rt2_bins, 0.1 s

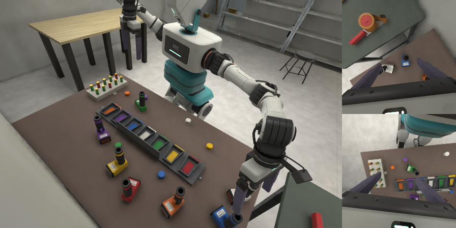R 349 -130 323, 0 0 -100, 0 100 0, 128. L 425 723 224, 5 27 -96, 99 -17 0, 128. Base. Camera 779 674 747, -50 -51 -70, -77 63 9

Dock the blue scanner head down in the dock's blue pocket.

0 128 128 128 128 128 128 0 139 131 113 128 128 130 80 128 128 128
